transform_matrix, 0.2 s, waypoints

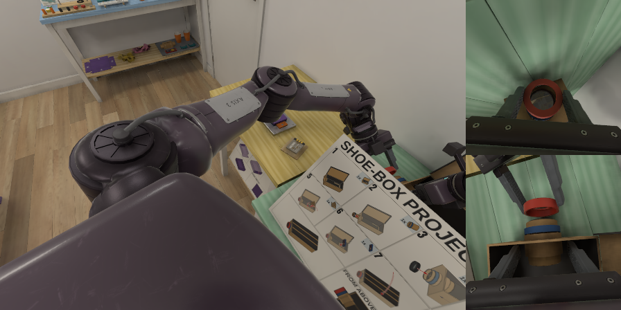R 647 -33 825, 12 35 -93, 95 -33 0, 76. L 676 49 802, 6 -78 -63, 85 -29 44, 62. Base. Head 54 54. Camera 101 60 1346, 34 48 -81, 81 -59 0
right matrix: 0.304 0.945 0.122 0.647 0.878 -0.327 0.349 -0.033 0.370 0.001 -0.929 0.825; gripper: 0.076
left matrix: 0.521 0.852 0.059 0.676 0.559 -0.288 -0.777 0.049 -0.645 0.438 -0.626 0.802; gripper: 0.062
base: 0.000 0.000 0.000
head: 0.944 0.942

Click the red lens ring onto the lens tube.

right matrix: 0.304 0.945 0.125 0.648 0.878 -0.328 0.349 -0.031 0.371 0.004 -0.929 0.813
left matrix: 0.521 0.851 0.060 0.675 0.559 -0.288 -0.778 0.050 -0.645 0.439 -0.626 0.803; gripper: 0.053
head: 0.942 0.941
